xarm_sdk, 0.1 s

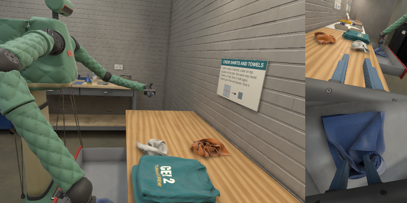R 398 -793 730, 0 47 -88, 0 88 47, 30. L 790 165 1029, 3 -100 -7, -100 -3 0, 30. Base. Camera 542 -1461 1387, 16 96 -24, 99 -14 7
right.set_servo_cartesian([397.7, -792.7, 729.5, 152.2, 0.0, -179.9])
right.set_gripper_position(231)
left.set_servo_cartesian([790.4, 165.4, 1029.1, -179.4, -85.9, -88.9])
left.set_gripper_position(231)
base.move(0.0, 0.0, 0.0)

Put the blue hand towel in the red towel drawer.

right.set_servo_cartesian([397.6, -799.3, 755.5, 155.8, -0.2, -180.0])
left.set_servo_cartesian([790.5, 165.3, 1029.2, -179.4, -85.8, -88.9])
